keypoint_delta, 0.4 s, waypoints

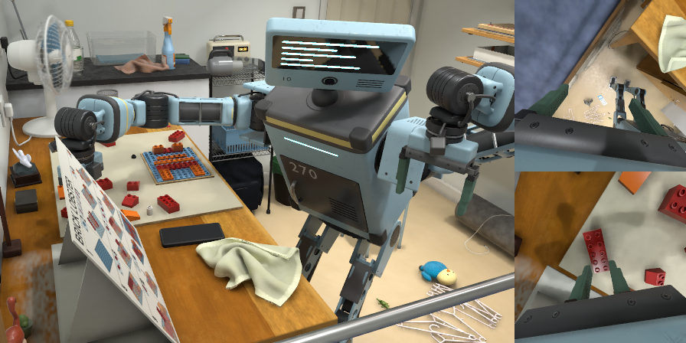R -395 593 1042, 0 100 0, 30 0 95, 31. L 348 418 813, 0 100 0, -76 0 65, 110. Base. Camera 645, 2 42 91, 100 -5 0

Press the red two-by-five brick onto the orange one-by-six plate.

R500510500 L500500500 B500500500
